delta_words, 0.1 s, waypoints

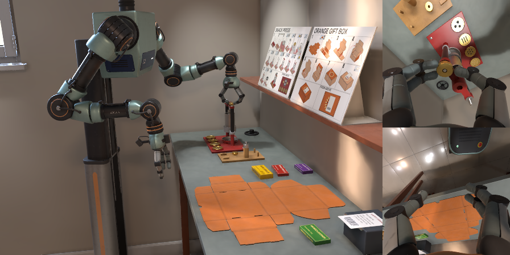R -124 518 1386, 14 99 -2, 13 0 99, 74, tips 0 -46 145, 12 45 147, -12 45 147. L 195 409 2032, 0 100 0, -89 0 46, 28, tips 0 23 129, 12 -22 130, -12 -22 130. Base. Camera 645, -1 25 97, 100 4 0

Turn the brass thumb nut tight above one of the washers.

R up 1 tipaway 0 open 1t500500500i500500500m500500500 L near 1 ccw 40 close 1t500500500i500500500m500500500 B500500500
